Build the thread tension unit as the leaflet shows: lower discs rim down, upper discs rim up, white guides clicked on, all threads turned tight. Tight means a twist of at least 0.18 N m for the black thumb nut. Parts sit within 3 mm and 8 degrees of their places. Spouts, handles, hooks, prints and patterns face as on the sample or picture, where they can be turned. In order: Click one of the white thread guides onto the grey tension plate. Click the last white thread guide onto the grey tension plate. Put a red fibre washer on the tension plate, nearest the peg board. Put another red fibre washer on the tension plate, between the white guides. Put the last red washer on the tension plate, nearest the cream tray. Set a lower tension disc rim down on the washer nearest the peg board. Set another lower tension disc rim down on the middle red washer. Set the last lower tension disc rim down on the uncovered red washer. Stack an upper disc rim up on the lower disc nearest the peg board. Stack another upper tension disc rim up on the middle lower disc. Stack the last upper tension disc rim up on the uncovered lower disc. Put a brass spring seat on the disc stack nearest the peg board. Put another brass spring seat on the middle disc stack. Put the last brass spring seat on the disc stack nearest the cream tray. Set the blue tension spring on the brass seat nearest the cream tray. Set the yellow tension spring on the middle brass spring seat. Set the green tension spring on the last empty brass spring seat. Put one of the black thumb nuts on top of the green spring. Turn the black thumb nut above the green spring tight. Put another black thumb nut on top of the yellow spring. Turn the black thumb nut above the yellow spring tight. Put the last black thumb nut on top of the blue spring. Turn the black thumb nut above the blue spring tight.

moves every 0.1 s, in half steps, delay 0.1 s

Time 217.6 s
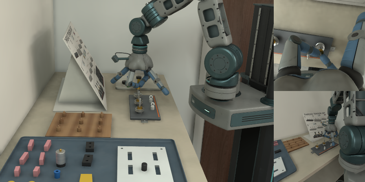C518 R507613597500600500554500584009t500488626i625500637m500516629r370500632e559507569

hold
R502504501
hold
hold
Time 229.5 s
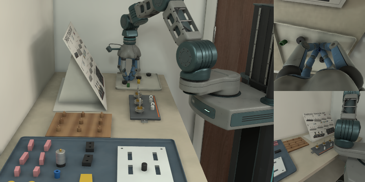C518 R495618665500600500553500585011t500486658i515500659m500516659r485500658e532522611

Ri489500495m500488495r509500495
Rm500489495
hold
hold
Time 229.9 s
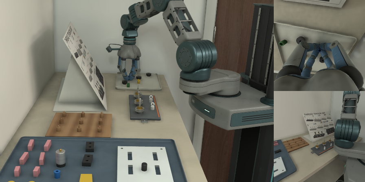C518 R495618665500600500553500585009t500487657i514500658m500516658r486500657e532522611

R500492500
R501484498
R501476490
R504472478
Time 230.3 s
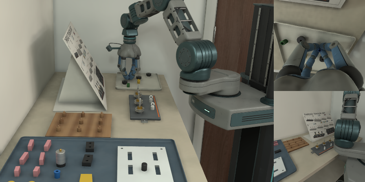C518 R495617665500600500553500585009t500487657i514500658m500516658r486500657e532522610

R507470458
R511472440
R513474422
R515474410498502499500e539476431
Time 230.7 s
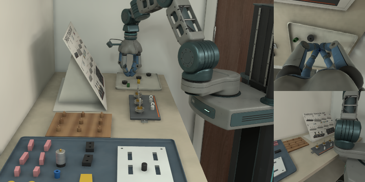C518 R496611657500600500553500585009t500487657i514500658m500516658r486500657e536517603

R519476400
R520476397
R518476396
R518476396
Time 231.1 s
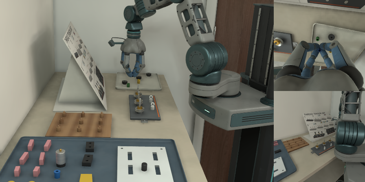C518 R500605636500600500554500584009t500487657i514500658m500516658r486500657e545511587

R518476396
R517478398
R515482405
R513486416
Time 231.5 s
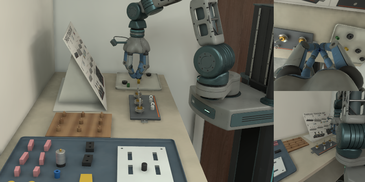C518 R504600614500600500554500584009t500487657i514500658m500516658r486500657e556506573

R510494436
R507500456
R502508475
R502512488
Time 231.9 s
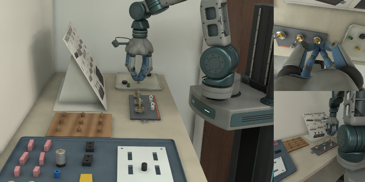C518 R506599599500600500554500584009t500487657i514500658m500516658r486500657e564505566

R501510496
hold
hold
hold
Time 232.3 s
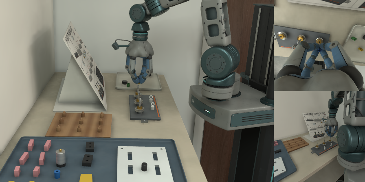C518 R507601598500600500554500584009t500487657i514500658m500516658r486500657e564505566

hold
R498500499
R499504497500502500500
R499506497
R500508500
R500506500t500505498i490501495m501488494r509501496
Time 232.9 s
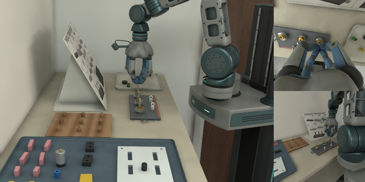C518 R506601597500600500555500584009t500487657i514500658m500516658r486500657e563505566

R500506500
R500508500
R500510500
R500510500
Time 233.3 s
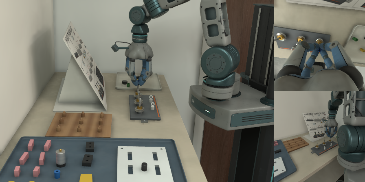C518 R506603597500600500555500584009t500487658i514500658m500515658r486500658e563505567

R500512500
R500512500
R500512500
R500510500
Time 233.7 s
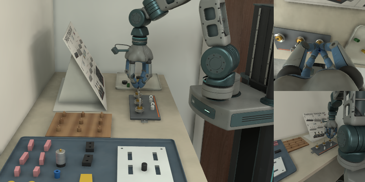C518 R506605597500600500555500584009t500487658i514500658m500515658r486500658e562506567

R500510500
R500510500
R500512500
R500512500
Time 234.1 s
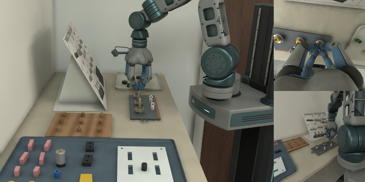C518 R506608597500600500555500584009t500487658i514500658m500515658r486500658e561506568

R500512500
R500510500
R500506500
R500504500
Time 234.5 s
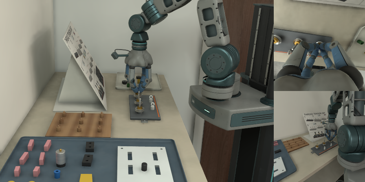C518 R506610597500600500555500584009t500487658i514500658m500515658r486500658e560506568

hold
hold
hold
R500498500t500503499i495501498m500494498r505501498
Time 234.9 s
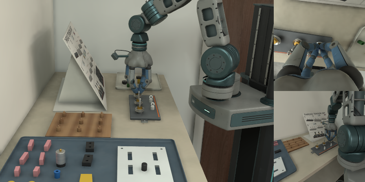C518 R506611597500600500555500584009t500487658i514500658m500515658r486500658e559506568

Rt500501500i499500500m500499500r499500500
R500496500t500498500i502500500m500502500r498500500
Rt500496500i504500500m500504500r496500500
R499498502t500490499i509500499m500508499r492500499
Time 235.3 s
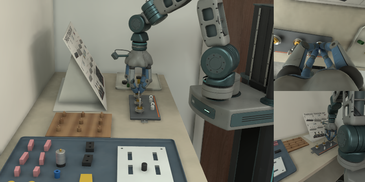C518 R506610597500600500555500584013t500486658i516500658m500517659r484500658e560506568

R499496502
R500484500t500495500i505500500m500504500r495500500
R500474500i501500500
R501466503m500499500
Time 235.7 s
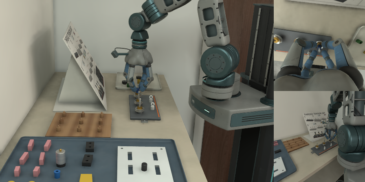C518 R506608597500600500555500584028t500477657i523500658m500524658r477500657e560506568

R499464508
R500472523
R500480540
R502488560500500500500
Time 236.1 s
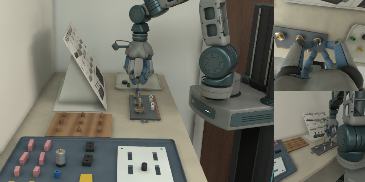C518 R506601601500600500555500584027t500477658i523500658m500523658r477500658e562505567

R503494575
R503500588e473512539
R501502598
R505504599
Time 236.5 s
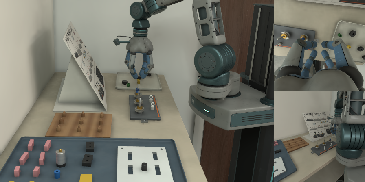C518 R507600617500600499554501584027t500477658i523500658m500523658r477500658e558506573

R502504603
R502504601
R503504599
R503504586
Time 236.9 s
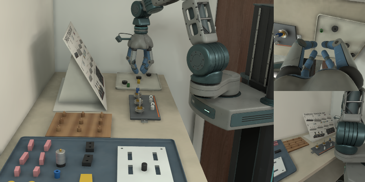C518 R508601639500600499555501584027t500477658i523500658m500523658r477500658e550509585

R502504571
R502502549
R501500532
R501500515
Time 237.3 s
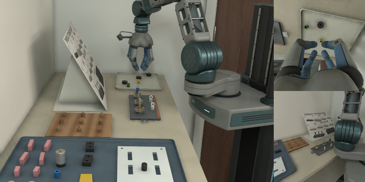C518 R508602653500600499554501584027t500477658i523500658m500523658r477500658e545512595

hold
hold
hold
hold
R498516499
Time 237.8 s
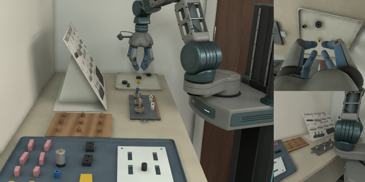C518 R508602654500600500555500584027t500477658i523500658m500523658r477500658e544512597

R496534499
R496554499
R498562499e492522516
R501552498
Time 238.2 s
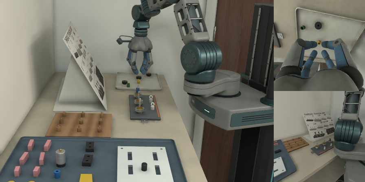C518 R508608654500600500555500584027t500477658i523500658m500523658r477500658e543514598

R501536498502500501500
R500522500
R500516500
hold
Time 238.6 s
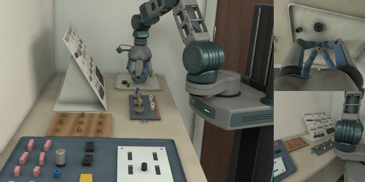C518 R508617654500600500555500584027t500477658i523500658m500523658r477500658e542517601

hold
hold
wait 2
Rt500506500i495500500m500494500r506500500
hold
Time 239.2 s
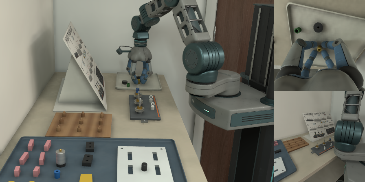C518 R508618654500600500555500584026t500478658i523500658m500523658r477500658e542517601

Rt500506500i495500500m500494500
Rt500506500i495500500m500494500r506500500
Rt500506500i495500500m500494500r506500500
Rt500506500i495500500m500494500r506500500
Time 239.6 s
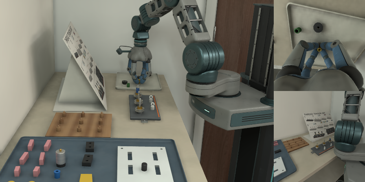C518 R508618654500600500555500584012t500485658i517500658m500516658r484500658e542517601

Rt500500499i494500500m500499499r503500500
Rt500504497i496500497m500493496r505500497
Rt500507496i491500495m500489494r509500495
Rt500508496i491500494m500488494r511500494
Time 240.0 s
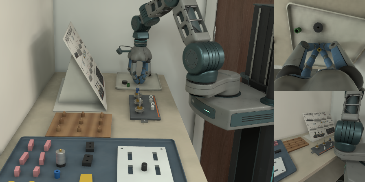C518 R508618654500600500555500584010t500486658i514500659m500515659r486500659e542517601

Rr510500495
Rt500507497
hold
hold
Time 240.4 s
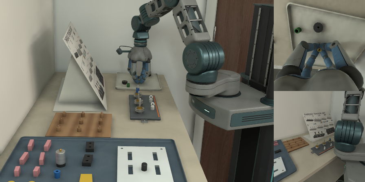C518 R508618654500600500555500584008t500487658i514500657m500514658r486500658e542517601

R500492500
R500484500
R499474496
R500468487
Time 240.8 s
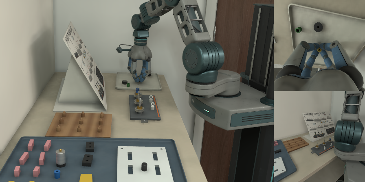C518 R508616654500600500555500584008t500487658i514500657m500514658r486500658e542516600

R501468475
R501470462
R498472451
R500476441
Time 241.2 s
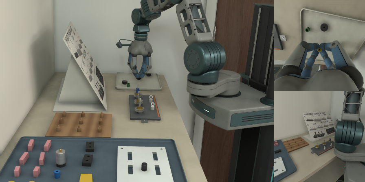C518 R508609647500600501555500584008t500487658i514500657m500514658r486500658e545513595

R502478424
R502480411498498499500
R501480403
R498480397
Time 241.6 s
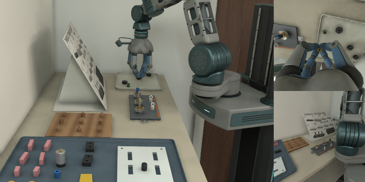C518 R508604631500600500554500584008t500487658i514500657m500514658r486500658e551509584

R499480396500498500500
R501480396
R501480396
R499480396498498499500
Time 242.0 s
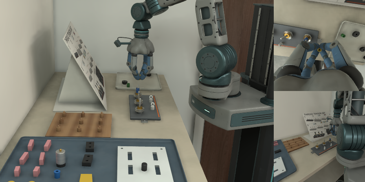C518 R508601611500600501553500585008t500487658i514500657m500514658r486500658e560505571

R499482402
R501486409
R500492422
R500500434
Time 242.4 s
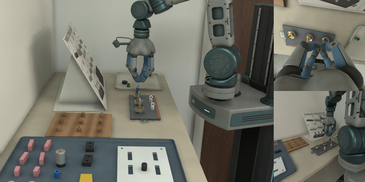C518 R508597588500600501552500585008t500487658i514500657m500514658r486500658e569504563

R499508451
R499514468
R500518483
R500518494
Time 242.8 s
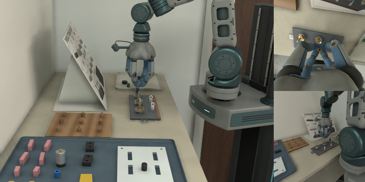C518 R508599578500600500552500585008t500487658i514500657m500514658r486500658e571504560

hold
hold
hold
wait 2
R500502500500498500500
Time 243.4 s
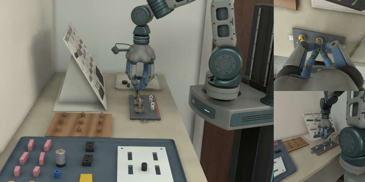C518 R508600578500600500552500585008t500487658i514500657m500514658r486500658e570504560

R500506500i492500496r511500494
R500508500
R498506499
R500506500
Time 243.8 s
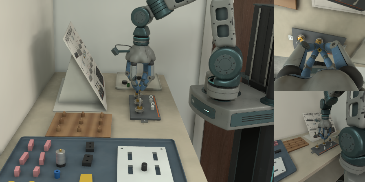C518 R508602578500600500552500586008t500487658i514500657m500514658r487500658e570504560

R500506500
R500508500
R500510500
R500512500
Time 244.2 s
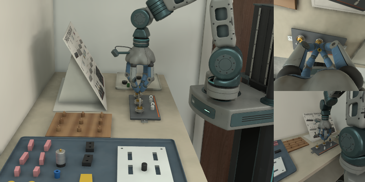C518 R508603578500600500552500586008t500487658i514500657m500514658r487500658e569504561

R500510500
R500510500
R500512500
R500512500
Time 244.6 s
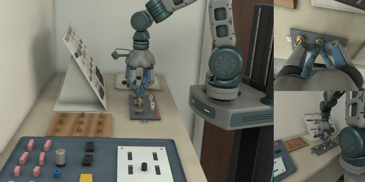C518 R508606578500600500552500586008t500487658i514500657m500514658r487500658e568504561

R499510502
R500510500
R500512500
R500512500
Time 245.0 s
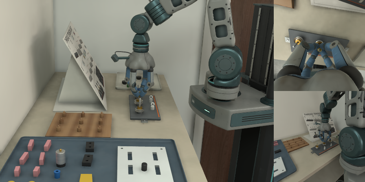C518 R508608578500600500552500586008t500487658i514500657m500514658r487500658e567505561

R500512500
R500508500
R500506500e499508502
hold
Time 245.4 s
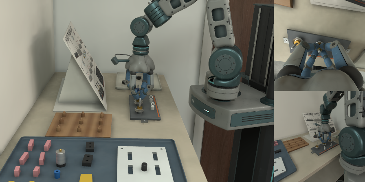C518 R508610578500600500552500586008t500487658i514500657m500514658r487500658e566505562

hold
hold
Rt500505498i494500497m500491496r508500496
Rt500502499i498500499m500497499r503500499
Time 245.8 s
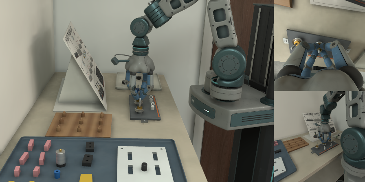C518 R508610578500600500552500586008t500487658i514500657m500514658r487500657e566506562

R500498500t500499500i501500500m500501500r499500500
Rt500497500i503500500m500503500r497500500
R500496500t500495500i505500500m500505500r495500500
R500494500t500490499i509500500m500509499r491500499
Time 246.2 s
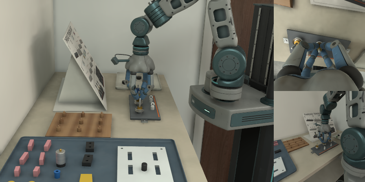C518 R508610578500600500552500586013t500485658i516500658m500517658r485500658e566506562

R500484500t500493500i506500500m500506499r493500500
R499474502i503500500
R498466506
R498464512
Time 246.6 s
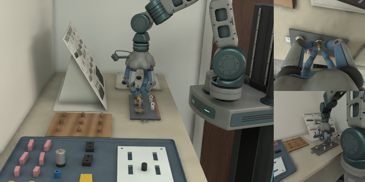C518 R508606578500600500552500586027t500477658i523500658m500523658r477500658e568505561

R494470530
R491478550500504500500
R485484567500506500500
R484490581501508498500m500499500
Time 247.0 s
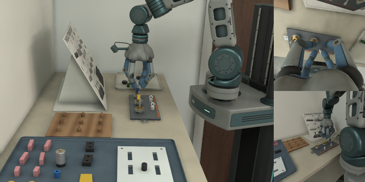C518 R506600585499600500553500585027t500477658i523500657m500523657r477500658e568505562

R482494593500510500500
R479498601500512500500
R478498603500512500500
R478498603500512500500
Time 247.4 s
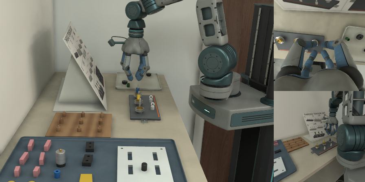C518 R502599606500600500559500580026t500477658i523500657m500522657r477500658e560506569

R481498601500512500500
R481498600502512501500
R482502587502510501500e464520549
R485506571502506501500
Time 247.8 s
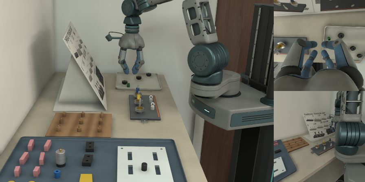C518 R498598627500600500566500575026t500477658i523500657m500522657r477500658e549508580

R491512548
R494514528502502501500
R497510509
R499502502
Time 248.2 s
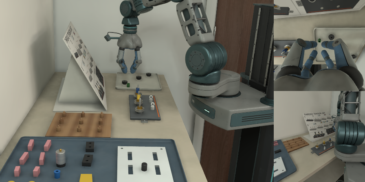C518 R496601636500600500568500573026t500477658i523500657m500522657r477500658e544511587

R500500500500500500500
hold
hold
R501514498
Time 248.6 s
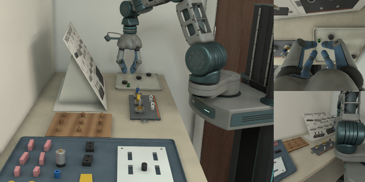C518 R496601636500600500568500573026t500477658i523500657m500522657r477500658e543511588

R503532499
R502552501
R500562500
R500554500
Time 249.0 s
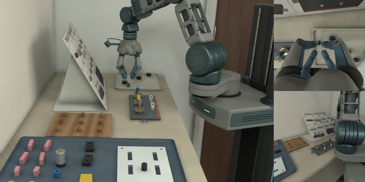C518 R496609636500600500568500573026t500477658i523500657m500522657r477500658e542513589

R500536500
R500522500
R500514500
hold
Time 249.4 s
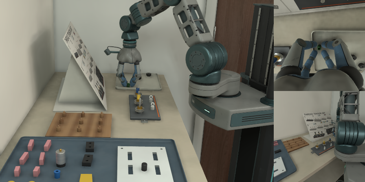C518 R496617636500600500568500573026t500477658i523500657m500522657r477500658e540515592

R500502500
hold
hold
Rt500500499
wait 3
Rt500504501i495500500m500495500r505500500
hold
Rt500504500i495500500m500495500r505500500
